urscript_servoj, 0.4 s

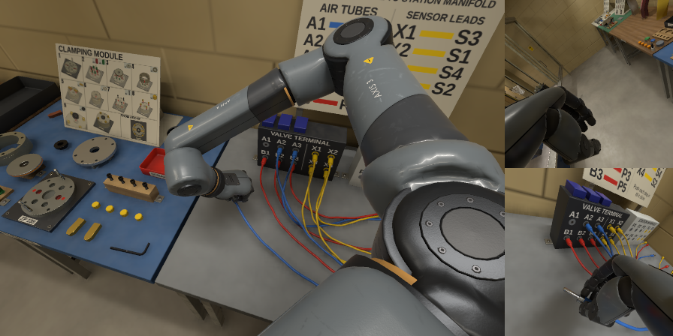R joints 86 59 -102 108 -106 94 -8, 455 -220 79, 18 -1 -98, -19 -98 -2, 8, tips 16 36 123, 25 60 125, 6 61 124, -14 43 56. L joints 117 146 -66 109 -94 111 -155, 246 524 510, 0 1 -100, -68 -73 -1, 22, tips 16 -28 124, 25 -66 124, 6 -66 124, -13 -40 66. Torso joints 717. Base. Head -35 48. Camera 115 -45 610, 55 -38 -74, -57 -82 0
servoj([1.5062, 1.0286, -1.7831, 1.8807, -1.8559, 1.6477, -0.1340]) # right
rq_move(235) # right
set_thumb([0.016, 0.036, 0.123]) # right
set_index([0.025, 0.060, 0.125]) # right
set_middle([0.006, 0.061, 0.124]) # right
set_ring([-0.014, 0.043, 0.056]) # right
servoj([2.0428, 2.5462, -1.1500, 1.9009, -1.6379, 1.9318, -2.7004]) # left
rq_move(197) # left
set_thumb([0.016, -0.028, 0.124]) # left
set_index([0.025, -0.066, 0.124]) # left
set_middle([0.006, -0.066, 0.124]) # left
set_ring([-0.013, -0.040, 0.066]) # left
set_torso([0.717])
set_base([0.000, 0.000, 0.0000])
set_head([-0.6099, 0.8388])

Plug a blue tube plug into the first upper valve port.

servoj([1.5559, 1.1265, -1.7549, 1.9010, -1.7291, 1.7141, 0.0520]) # right
rq_move(255) # right
set_thumb([0.019, 0.057, 0.115]) # right
set_index([0.024, 0.047, 0.120]) # right
set_middle([0.006, 0.051, 0.120]) # right
set_ring([-0.013, 0.043, 0.056]) # right
servoj([2.0416, 2.5413, -1.1448, 1.8979, -1.6378, 1.9361, -2.6992]) # left
rq_move(196) # left
set_middle([0.006, -0.066, 0.125]) # left
set_torso([0.716])
set_base([0.000, 0.000, -0.0001])
